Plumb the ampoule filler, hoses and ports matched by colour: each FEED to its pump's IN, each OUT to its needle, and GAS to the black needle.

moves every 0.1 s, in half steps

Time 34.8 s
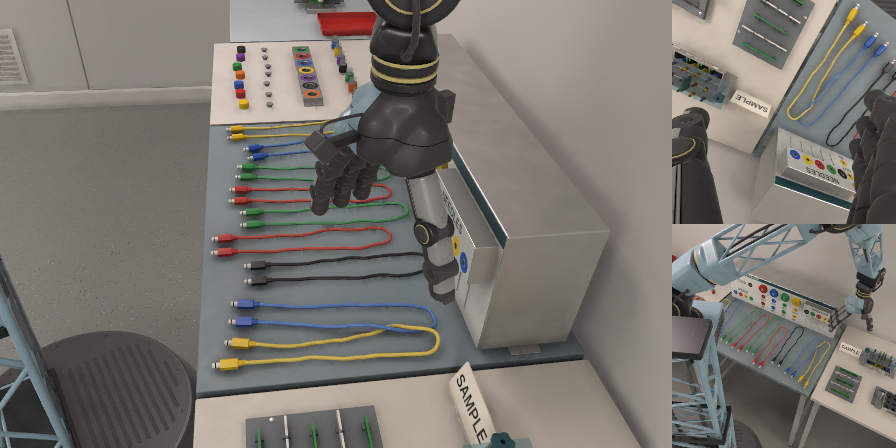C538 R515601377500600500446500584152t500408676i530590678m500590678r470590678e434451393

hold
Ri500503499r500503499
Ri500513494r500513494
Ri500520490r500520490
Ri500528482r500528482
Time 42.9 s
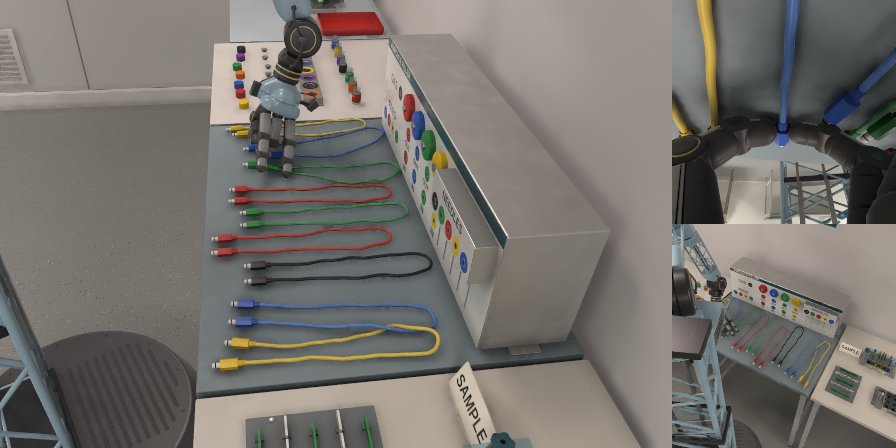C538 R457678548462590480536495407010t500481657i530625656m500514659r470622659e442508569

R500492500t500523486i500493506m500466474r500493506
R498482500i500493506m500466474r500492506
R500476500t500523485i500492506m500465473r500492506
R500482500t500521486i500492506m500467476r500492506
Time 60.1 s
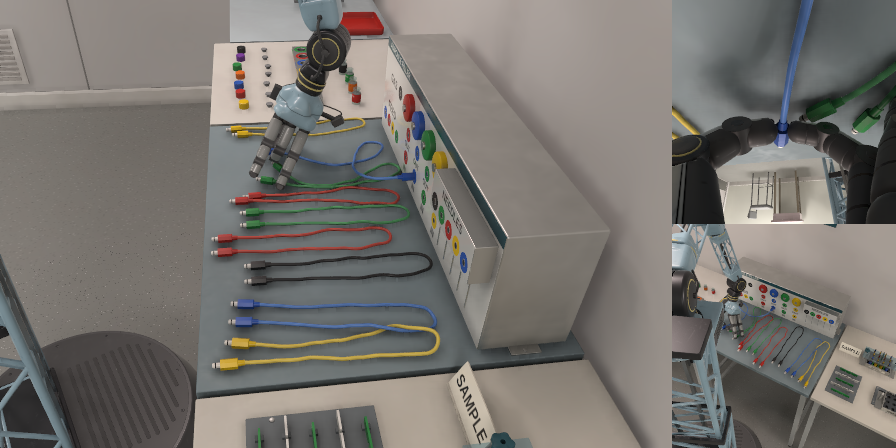C538 R469675537457591499493496400009t500482658i530611669m500514660r470613666e464502545

Rt500521486i500496502m500467476r500492505
Rt500518489i500494504m500471481r500492505
Rt500515491i500494504m500476485r500492505
Rt500514492i500494504m500478487r500492505
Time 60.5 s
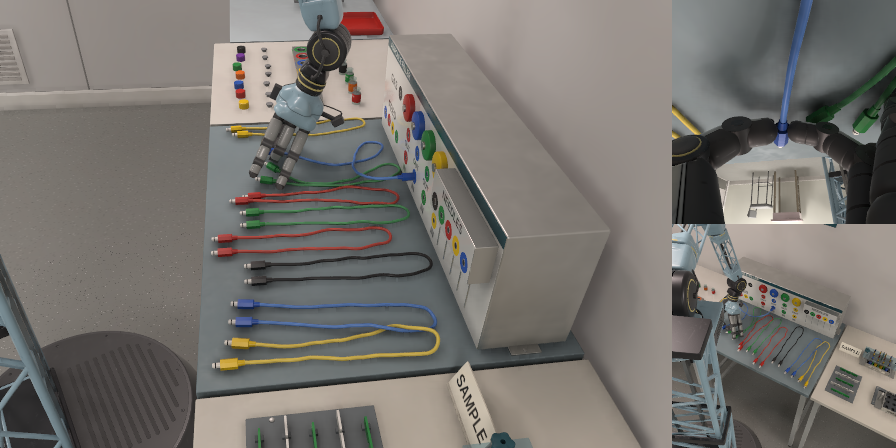C538 R469674537457590499493496400009t500481658i530606671m500513660r470603672e464502545

R500490500t500517490i500499500m500473483r500491504
R502470502500498500500t500519488i500501499m500470479r500492504
R505454505507486497500t500520488r500494503
R507448507524464489500t500516490i500503498m500474483r500493503
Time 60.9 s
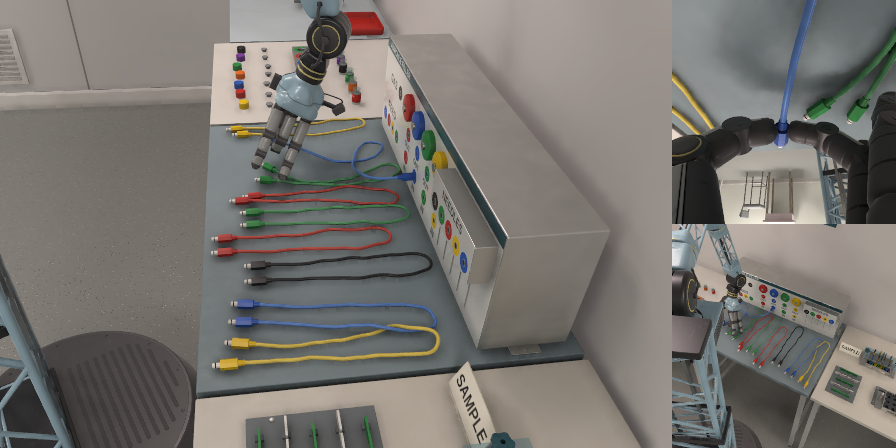C538 R469667538459591500501501400009t500481658i530602674m500513660r470594677e463496544

R512450510536444483500t500514492m500478487r500495502
R521456512539432480500t500516491i500505497m500475484r500499500
R524468520538426477500t500518489m500472481r500502499
R525476524536426473500t500521487i500506496m500469477r500503499
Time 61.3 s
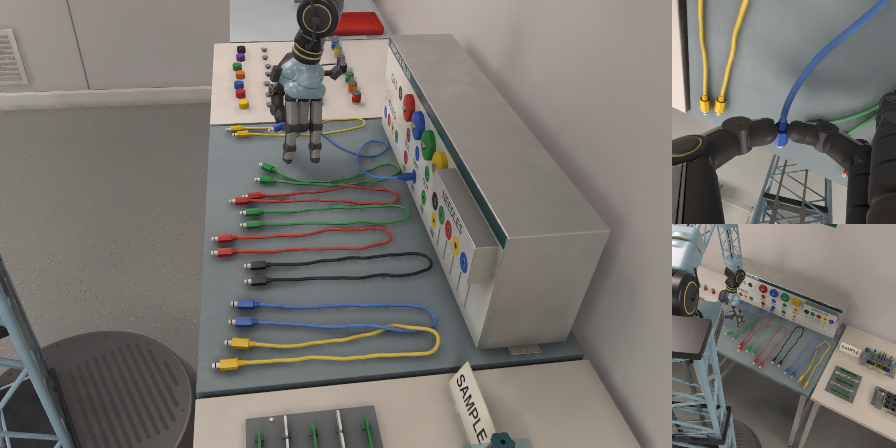C538 R474659542473596509553523419009t500481658i530605672m500513660r470592677e469481528

R527482523533426471500t500523485m500466474
R526486522531426470500t500525483m500463470r500502499
R526488522529426468500
R527490523526424467500
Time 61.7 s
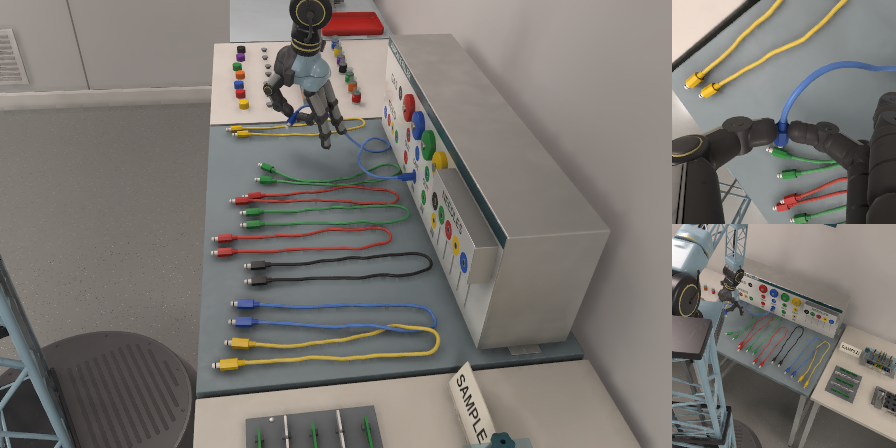C538 R481656547487597520593519467009t500482658i530603673m500514660r470594676e476477509

R524494522524424463500t500524483
R524496522519426462500
R524494522517428458500
R525494524514428457500
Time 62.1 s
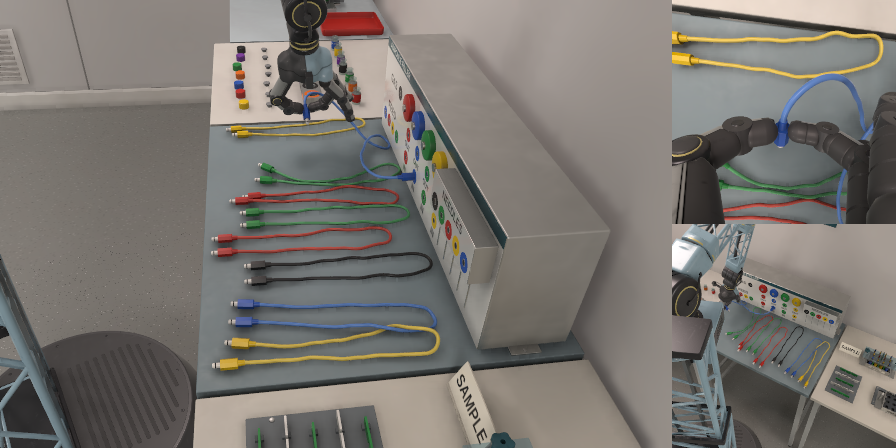C538 R487654553503595531596489525009t500482658i530603673m500514660r470594676e480478496

R525496524510426455500
R524498522508428454500
R525498524505430450500
R527498523501432449500
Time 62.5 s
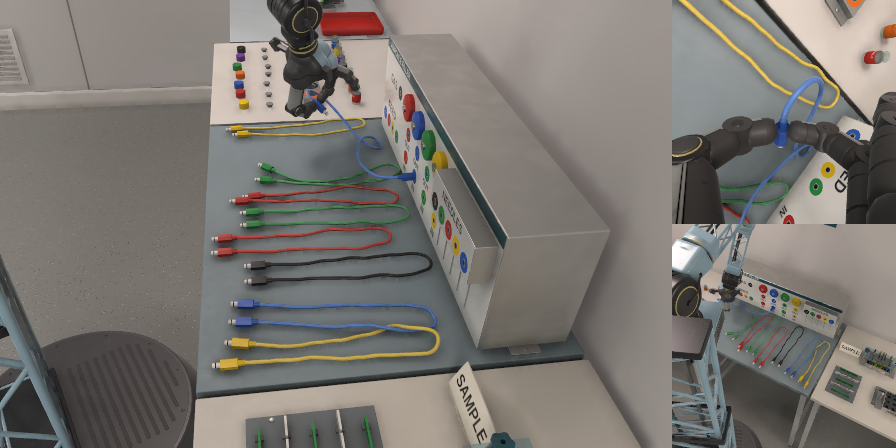C538 R493654558517590541559458569009t500482658i530603674m500514660r470594676e481480496

R529500525498432447500
R532502529496434444500
R538508529493436442500
R545516536489440443500
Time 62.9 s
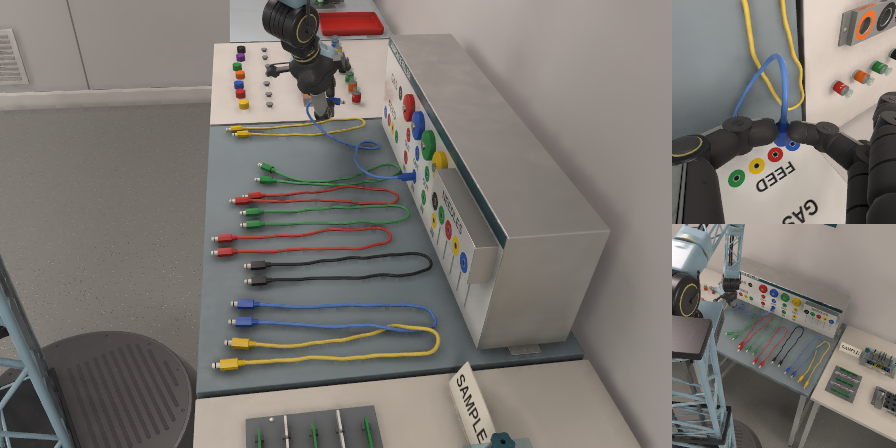C538 R500654564529583549506448585009t500482658i530603674m500514660r470594676e477483513

R552532539492454455500
R558550540496480476500
R555556530499498492500
R539548521
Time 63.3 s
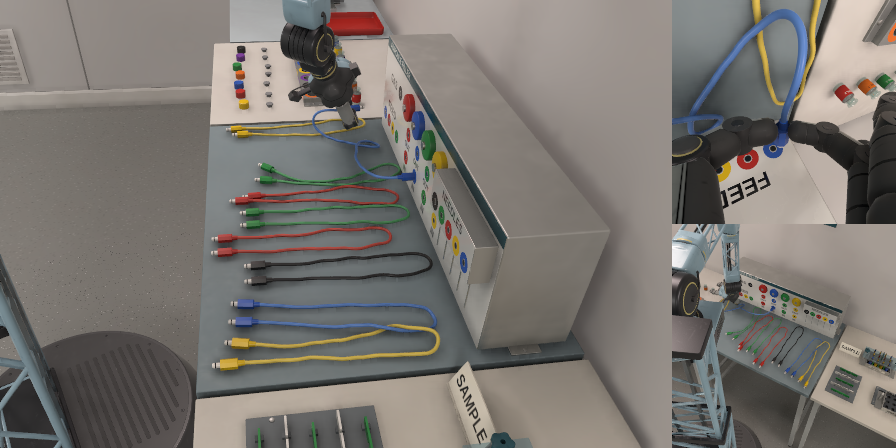C538 R513665573535578552477453585009t500482658i530603674m500514660r470594676e475495525

R521532512500502500500
hold
R502502500t500523484m500464472r500499500
Rt500520487i500503498m500468477r500496502
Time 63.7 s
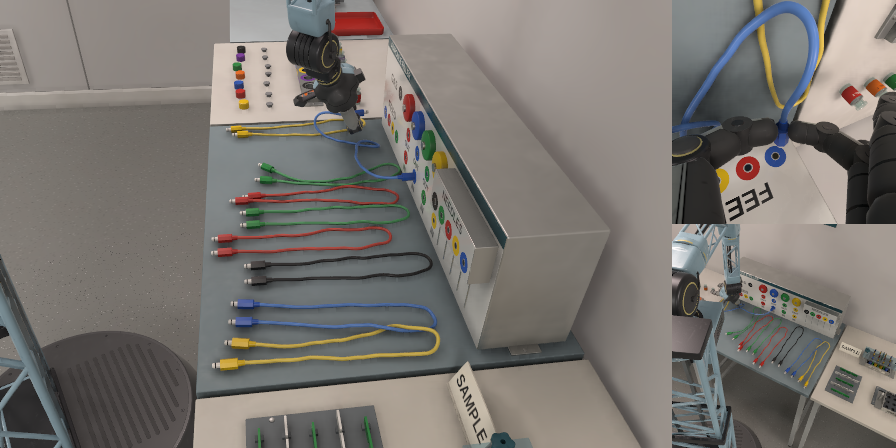C538 R514668574535578552477453585009t500482658i530603674m500514660r470594676e476500525

Rt500517489i500501500m500472481r500492503
R508502500500500502500t500514492m500477486
R529504505499498504500t500512493i500502498m500480488r500498501
R546504506499496506500r500503499
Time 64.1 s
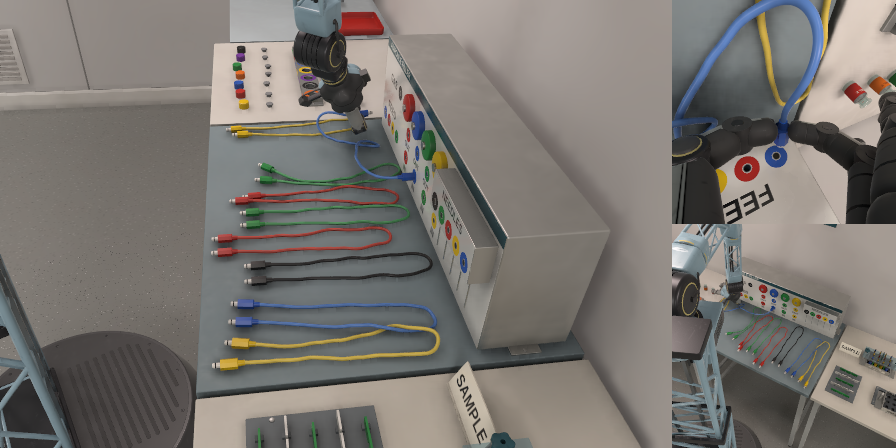C538 R518668575533579552477453585009t500482658i530603673m500514661r470588679e477500523

R545500504t500513492i500499500m500478487r500505498
R533498502t500516490i500496502m500475483r500505498
R521498502t500513492i500494503m500479487r500502499
R513500504t500512493m500480488r500501500
